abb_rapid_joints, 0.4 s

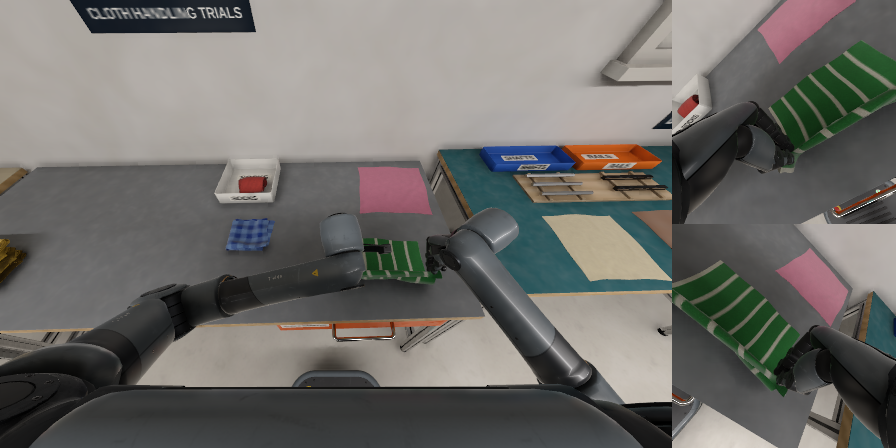R joints -9 40 -14 135 29 -94 30, 402 -263 911, -32 -3 -95, 95 5 -32, 0, tips 15 43 123, 24 51 125, 6 56 126, -13 47 121. L joints 33 26 -64 120 22 -103 81, 405 -22 906, -30 0 -95, -95 -5 30, 0, tips 16 -38 124, 24 -52 125, 6 -52 125, -13 -48 121. Torso joints 713. Base. Head 0 52. Camera 124 0 1461, 62 0 -79, 0 -100 0
T_ROB_R: MoveAbsJ [-8.7,40.2,-13.6,134.7,28.5,-93.5,30.0], vmax, fine, tool0;
T_ROB_R: g_MoveTo 0.0;
T_ROB_R: Set_thumb [14.8,43.1,123.2];
T_ROB_R: Set_index [23.8,51.4,125.2];
T_ROB_R: Set_middle [5.6,55.7,126.3];
T_ROB_R: Set_ring [-12.6,47.2,121.1];
T_ROB_L: MoveAbsJ [32.7,26.1,-64.1,120.5,21.9,-102.9,81.1], vmax, fine, tool0;
T_ROB_L: g_MoveTo 0.0;
T_ROB_L: Set_thumb [16.3,-37.8,124.4];
T_ROB_L: Set_index [23.9,-52.1,125.4];
T_ROB_L: Set_middle [5.6,-52.2,125.2];
T_ROB_L: Set_ring [-12.6,-47.7,121.2];
Set_torso [712.8];
Set_base [0.0,0.0,0.0];
Set_head [-0.1,52.0];

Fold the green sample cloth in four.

T_ROB_R: MoveAbsJ [-1.0,39.4,-15.2,127.0,32.8,-97.4,29.7], vmax, fine, tool0;
T_ROB_R: g_MoveTo 0.5;
T_ROB_R: Set_thumb [22.3,78.6,103.6];
T_ROB_R: Set_index [21.7,28.1,113.8];
T_ROB_R: Set_middle [5.6,41.4,118.9];
T_ROB_R: Set_ring [-12.1,47.2,121.1];
T_ROB_L: MoveAbsJ [34.2,24.4,-60.0,114.3,28.4,-101.5,77.2], vmax, fine, tool0;
T_ROB_L: Set_thumb [19.5,-60.4,115.5];
T_ROB_L: Set_index [22.9,-38.3,120.5];
T_ROB_L: Set_middle [5.6,-45.5,122.0];
T_ROB_L: Set_ring [-12.2,-47.7,121.2];
Set_head [0.0,52.0];
